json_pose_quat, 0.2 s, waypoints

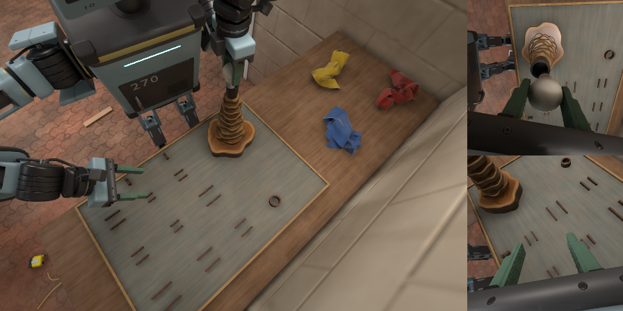R 423 -195 204, 17 69 -71, 97 -24 0, 62. L 347 136 379, 0 0 -100, 100 -9 0, 43. Base. Camera 694 -85 794, -33 24 -91, 51 86 4
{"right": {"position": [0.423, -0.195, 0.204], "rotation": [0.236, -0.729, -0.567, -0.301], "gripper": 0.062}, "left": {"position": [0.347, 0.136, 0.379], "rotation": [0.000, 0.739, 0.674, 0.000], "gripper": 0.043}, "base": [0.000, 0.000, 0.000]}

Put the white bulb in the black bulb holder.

{"right": {"position": [0.423, -0.194, 0.204]}, "left": {"position": [0.337, 0.146, 0.372], "rotation": [0.001, 0.739, 0.674, 0.000], "gripper": 0.038}}
